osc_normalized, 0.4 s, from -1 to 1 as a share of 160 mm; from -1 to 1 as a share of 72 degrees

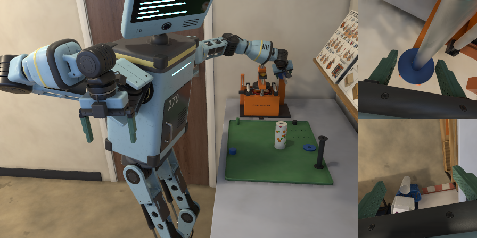R 126 -498 1234, 0 1 -100, 97 26 1, 110. L 393 854 995, 2 71 -71, -94 -24 -26, 63. Base. Camera 617 -1095 1627, -40 81 -43, 91 41 -7

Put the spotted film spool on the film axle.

[0.000, 0.000, 0.000, 0.000, 0.000, 0.000, -1.00, -0.004, -0.177, 0.155, -0.021, -0.011, 0.001, -0.27, 0.000, 0.000, 0.000]
